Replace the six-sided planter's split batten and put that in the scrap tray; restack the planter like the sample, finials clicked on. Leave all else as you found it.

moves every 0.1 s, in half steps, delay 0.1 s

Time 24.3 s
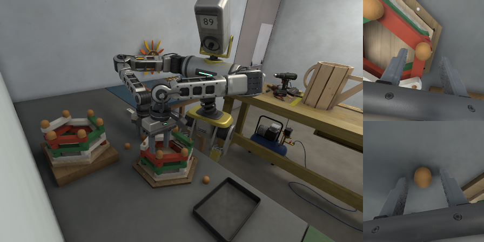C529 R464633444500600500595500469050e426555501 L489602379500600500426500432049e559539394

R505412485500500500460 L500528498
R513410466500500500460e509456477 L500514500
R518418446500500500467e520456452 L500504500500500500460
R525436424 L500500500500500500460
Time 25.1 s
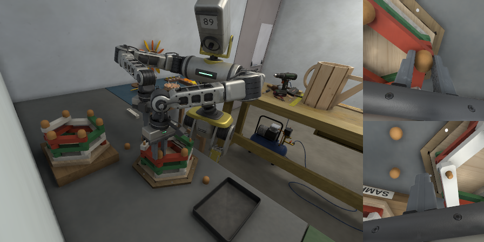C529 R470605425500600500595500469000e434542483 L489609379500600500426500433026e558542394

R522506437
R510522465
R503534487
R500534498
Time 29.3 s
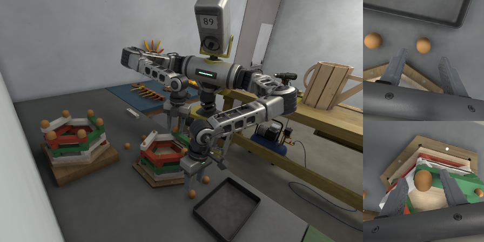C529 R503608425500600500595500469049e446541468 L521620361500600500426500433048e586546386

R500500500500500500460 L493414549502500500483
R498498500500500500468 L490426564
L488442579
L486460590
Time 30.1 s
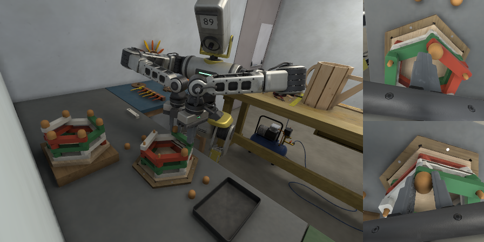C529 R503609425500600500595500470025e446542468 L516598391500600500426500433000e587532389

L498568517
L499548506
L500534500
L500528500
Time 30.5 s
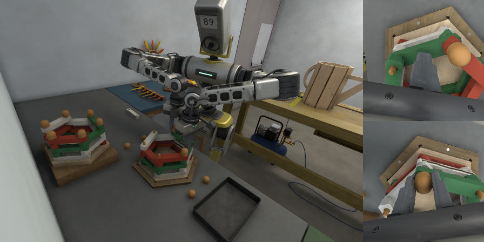C529 R503609425500600500595500470025e446542468 L516612396500600500426500433000e584537387

L500522500
L500526500
hold
L500528500
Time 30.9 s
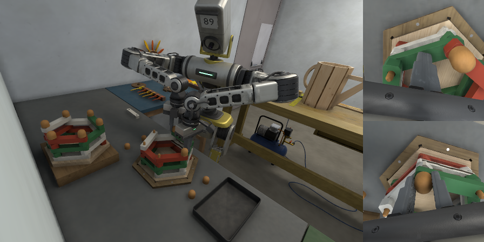C529 R503609425500600500595500470025e446542468 L516614396500600500426500433000e584539387

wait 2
R500492498
R500484498
R500480498
R500480498
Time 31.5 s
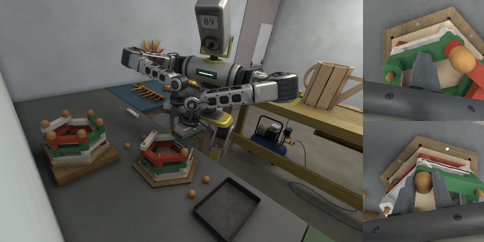C529 R503607425500600500595500469025e446541468 L516614396500600500426500433000e584539387

R500474498
R498470500 L500526500
R496476511 L500516500
R496490528 L500504500
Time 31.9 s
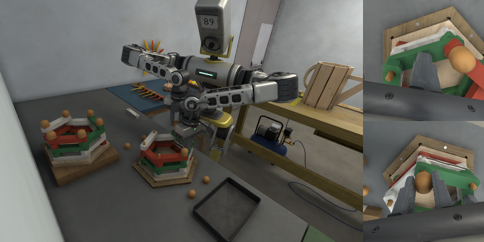C529 R503601425500600500595500469025e446538469 L516614396500600500426500433000e584539387

R495514548e479496523 L500484500
R492538563e475506526 L500458498
R494558569 L498428490
R494570563 L493414477500500500540e507460511
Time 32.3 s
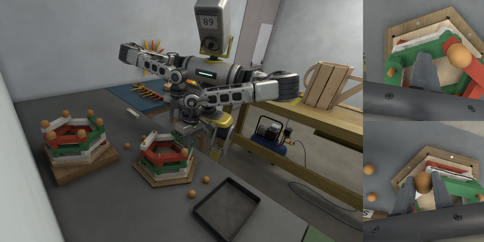C529 R502604435500600500595500470025e442538473 L515610396500600500426500433000e585537387

R497578550 L488428456500500500540
R498584537 L483454444500500500535
R497588523 L488490456
R497586513 L493518477
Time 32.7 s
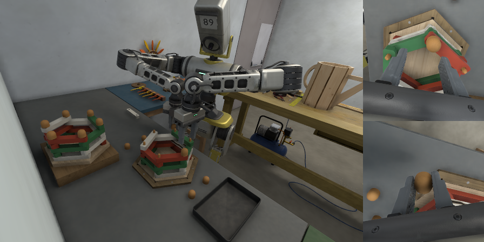C529 R501620446500600500595500469025e438546476 L513595387500600500426500433051e585531389

R499566506 L498520490
R500542502
R500526500 L500500500
R500520500500500500525
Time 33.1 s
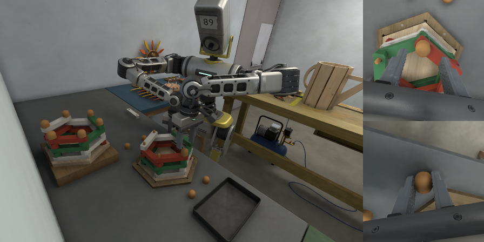C529 R501635448500600500595500469025e438555475 L512598384500600501426500433051e583533389

hold
hold
hold
hold
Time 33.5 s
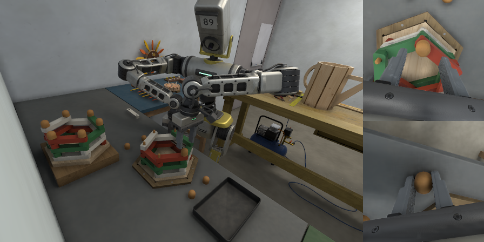C529 R501637448500600500595500469025e439557474 L512598384500600500426500433051e583533389

hold
hold
hold
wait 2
R500490500e503488497 L500510500
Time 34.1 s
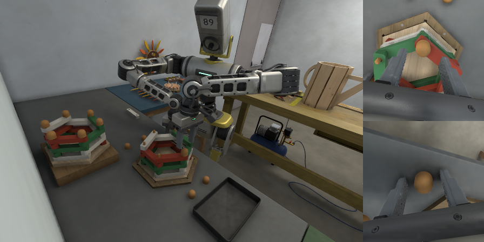C529 R501637448500600500595500469050e439557474 L512598384500600500426500433051e583533389

R500478500 L500522500
R502464500 L500538502
R500450500 L500548502
R501430496 L500542500
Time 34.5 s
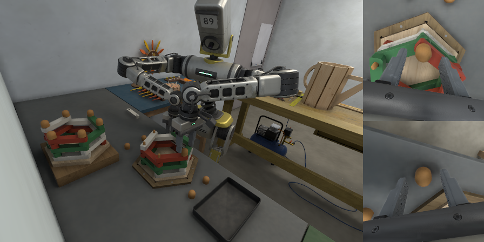C529 R501633448500600500595500470050e438553474 L512602384500600500426500433051e583535388

R502414491500500500460 L502528500
R508406480500500500460 L500514500
R512408464500500500461 L500504500500500500460
R519426442 L500500500500500500460
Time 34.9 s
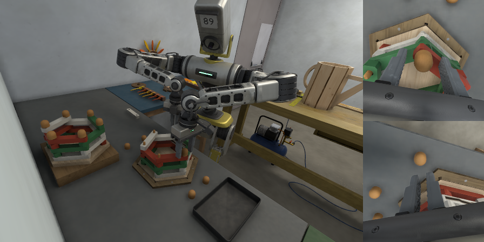C529 R502613445500600500595500470010e438543476 L512609385500600500426500433050e583538387

R525446422 L500500500500500500464
R530468409e550484451
R530486407 Le499494502
R526502418
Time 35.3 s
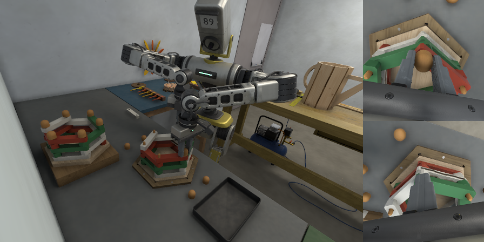C529 R507602428500600500595500470000e446537468 L512609385500600500426500433026e583538387

R520514436
R510528465
R503534487
R500532498
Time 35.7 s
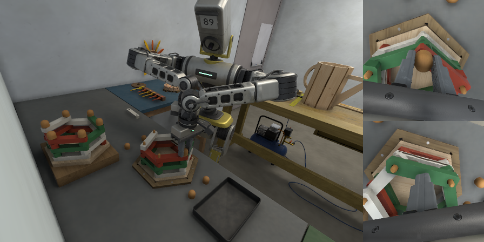C529 R511605417500600500595500470000e455540461 L512609385500600500426500433026e582537388

R500528500
R500524500
R500526500
R500528500
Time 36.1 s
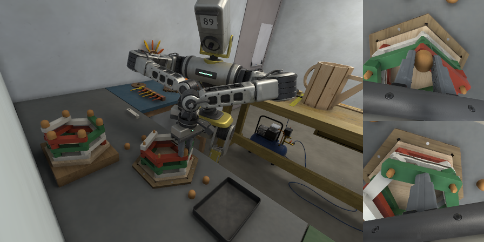C529 R511609416500600499595500470000e455542460 L512609385500600500426500433026e582538388

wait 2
L500492500
L500486500
L500480498
L500480498
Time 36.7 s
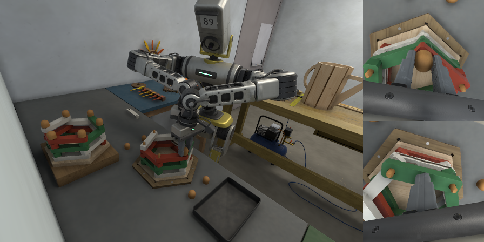C529 R511609416500600499595500470000e455542460 L512607385500600500426500433026e583537388

L500472498
R500526500 L503466497
R500516500 L523462495
R500504500 L546464495
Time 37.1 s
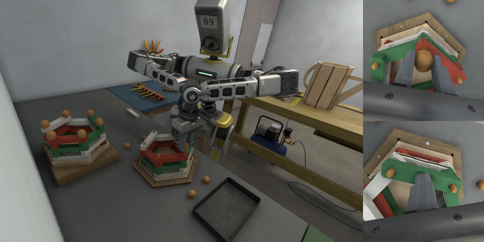C529 R511609416500600499595500469000e455542460 L513601385500600500426500433026e584535388

R500484500 L575476495e575486503
R496462499500500500540 L592492497e590494506
R474456494500500500540 L596518504e592510507
R446466488500498500540 L587544512e580524508
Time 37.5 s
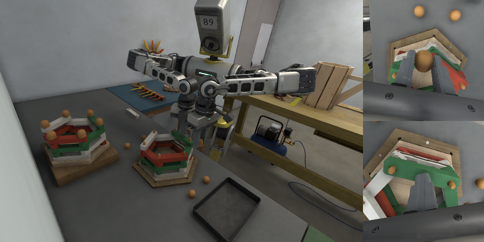C529 R511605416500600500595500470003e455540460 L527596384500600500426500433026e599532389

R417480480500498500516 L566566519e559530507
R399490474 L548582528e540532503
R393498474500498500500 L532590533e516532498
R398502477 L522594534
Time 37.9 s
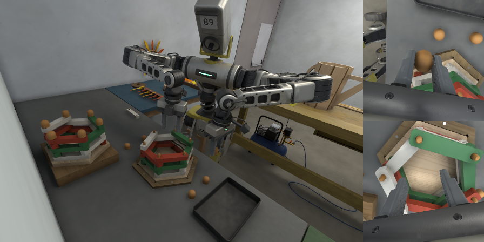C529 R495600412500600500596500470050e447539467 L542609388500600500426500433026e613538390

R420502482 L517594531
R446502488 L514590525
R474502494 L508570515
L503548505
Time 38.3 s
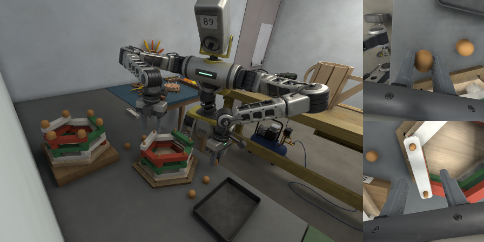C529 R477600408500600500596500471050e442541471 L547629394500600500426500433026e613546389

L500530500
L500520500500500500524
L500510500
hold
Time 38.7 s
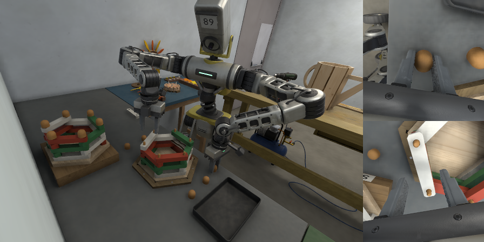C529 R476600408500600500596500471050e442541472 L547637395500600500426500433028e611550388

hold
hold
hold
R500512500
R500526500
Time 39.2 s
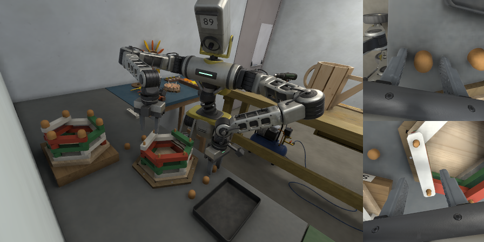C529 R476601408500600500596500471050e442541472 L547637395500600500426500433050e611550388

R500544500
R500556498
R500550500
R498532500
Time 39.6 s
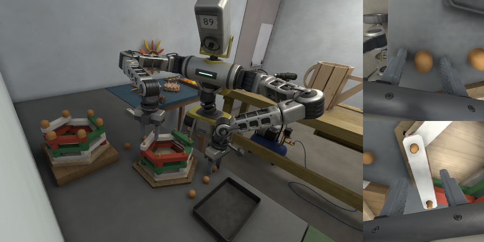C529 R476611408500600500596500471050e442545471 L547637395500600500426500433050e611550388

R500516500
hold
hold
R500500500500498500460
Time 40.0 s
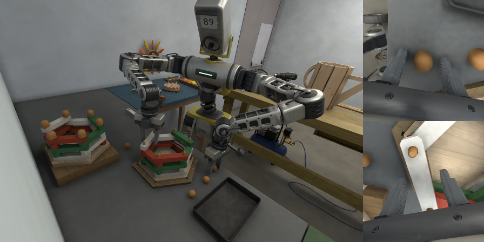C529 R476614408500600500596500471050e442548471 L547637395500600500426500433050e611550388

R500500500500498500460
R500500500500500500460
hold
hold
hold
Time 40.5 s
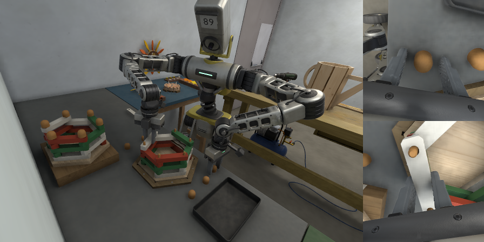C529 R476614408500600500596500472024e442548471 L547637395500600500426500433050e611550388

R500488500 L500490500
R500472500 L500478500
R500454500 L500462500
R497446503e499468506 L498450500e512472506
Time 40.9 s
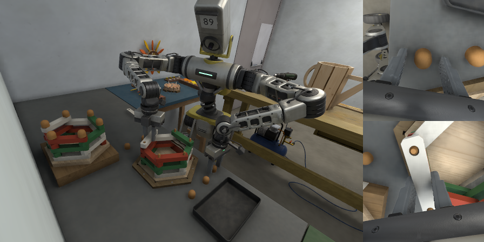C529 R476610408500600500596500472024e442546471 L547634395500600500426500433050e612549388

R485460516500506500500e488472519 L495430503e506464507
R471486534500512500500 L487416507e501462506
R451514553500520500500 L473412517500498500500e488462503
R437536566502526500500 L458418524e469460499
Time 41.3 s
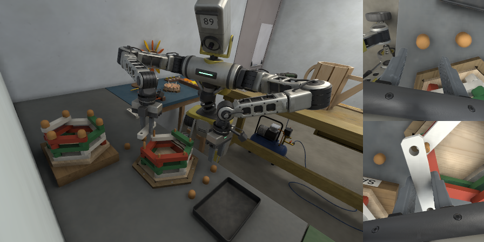C529 R472603413500600499594500466024e439541475 L545618396500600500426500433050e614542390

R434548571502526500500 L442430534
R434550571500526500500 L429446539
R436552570500526500500 L420462545500498500500
R436552570500526500500 L417474548
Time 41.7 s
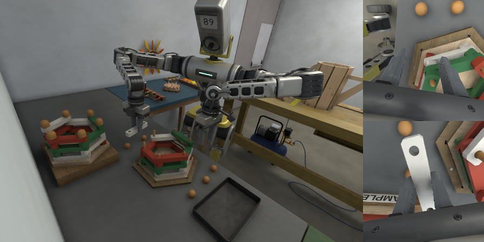C529 R459612426500600500587500450024e429545491 L534605403500600500426500432050e603534389

R436552568500526500500 L417484548e403478506
R437552566500526500500 L420490545
R444554560502522500500 L438494535500498500500
R454554550502518500500e494516545 L460498524
